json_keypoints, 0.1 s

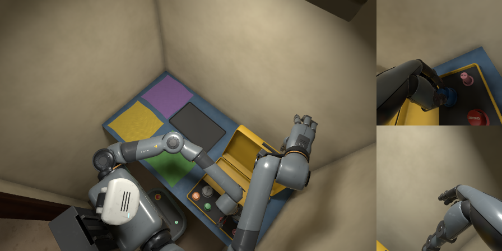R 648 -205 565, 44 16 -88, 83 29 47, 96, tips 17 -13 122, 29 106 123, 6 107 125, -18 107 121. L 412 -331 74, 2 2 -100, -49 87 1, 11, tips 17 -33 123, 25 -61 124, 6 -60 125, -14 -43 56. Camera 189 -209 1261, 27 33 -91, 77 -63 0
{"right": {"points": [594.9, -224.6, 670.9, 599.7, -221.7, 537.7, 696.5, -188.5, 592.5], "thumb": [16.8, -12.7, 122.0], "index": [29.1, 106.0, 123.5], "middle": [5.6, 106.9, 124.6], "ring": [-18.0, 106.8, 121.1]}, "left": {"points": [410.3, -333.9, 194.0, 404.7, -317.8, 74.2, 419.7, -344.3, 73.8], "thumb": [17.1, -33.3, 123.3], "index": [24.7, -60.5, 124.2], "middle": [5.6, -60.1, 124.9], "ring": [-13.6, -43.0, 56.1]}}

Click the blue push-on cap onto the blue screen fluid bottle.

{"right": {"points": [594.7, -224.4, 670.8, 599.5, -221.6, 537.7, 696.3, -188.4, 592.4], "thumb": [16.8, -12.6, 122.0], "index": [29.1, 105.9, 123.5]}, "left": {"points": [410.4, -333.2, 192.3, 407.4, -321.5, 72.4, 417.2, -338.9, 72.2], "thumb": [19.2, -55.5, 115.1], "index": [23.7, -50.0, 120.7], "middle": [5.6, -47.2, 118.9], "ring": [-13.3, -42.3, 56.5]}}
